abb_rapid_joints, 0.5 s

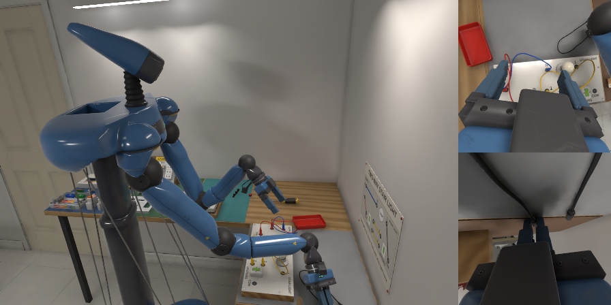R joints -3 32 56 -43 -82 -95, 650 -333 18, 15 -67 -73, 98 21 0, 10. L joints -20 16 124 5 -101 -6, 550 25 223, 55 -30 -78, -47 -88 0, 89. Torso joints 675. Base. Camera 332 -1032 888, 2 93 -36, 100 -4 -6
T_ROB_R: MoveAbsJ [-3.4,31.9,55.7,-43.3,-82.2,-94.6], vmax, fine, tool0;
T_ROB_R: g_MoveTo 10.1;
T_ROB_L: MoveAbsJ [-19.7,15.7,123.6,5.4,-100.9,-5.7], vmax, fine, tool0;
T_ROB_L: g_MoveTo 89.1;
Set_torso [675.5];
Set_base [0.0,0.0,0.0];

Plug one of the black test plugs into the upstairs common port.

T_ROB_R: MoveAbsJ [-2.9,29.7,73.9,-38.9,-91.0,-101.0], vmax, fine, tool0;
T_ROB_R: g_MoveTo 0.0;
T_ROB_L: MoveAbsJ [-20.8,16.2,122.8,5.3,-100.6,-5.6], vmax, fine, tool0;
Set_base [0.1,0.0,0.0];
